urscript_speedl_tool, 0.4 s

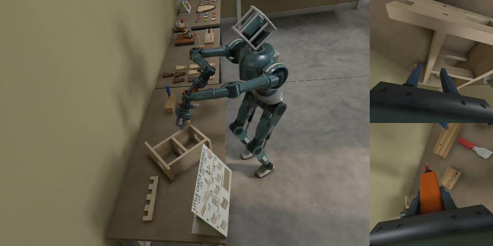R -141 1095 1485, -71 71 0, 59 59 54, 42. L -246 1201 1253, -41 86 -30, 59 0 -81, 45. Base. Camera 1386, -12 68 72, 99 17 0

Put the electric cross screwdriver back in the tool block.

speedl(in_tool([0.118, -0.084, 0.006, -0.15, 0.11, 0.68]), a=5) # right
rq_move(180) # right
speedl(in_tool([0.000, 0.000, 0.000, 0.00, 0.00, 0.00]), a=5) # left
rq_move(151) # left
set_base([0.000, 0.000, 0.000])
